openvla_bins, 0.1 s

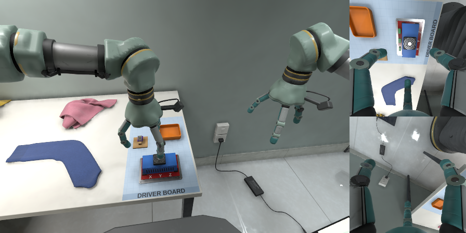R 315 18 549, 0 77 64, -99 8 -10, 142, tips 0 -82 147, 71 41 147, -71 41 147. L -78 72 503, 0 77 63, 63 49 -60, 101, tips 0 60 147, 50 -29 147, -50 -29 147. Base. Camera 513, 0 -77 -64

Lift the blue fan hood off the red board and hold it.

128 128 128 128 128 128 255 128 128 128 128 128 128 128 128 128 131 131 132 128 150 146 151 128 128 128 128 128 128 128 128 128 128 128 128
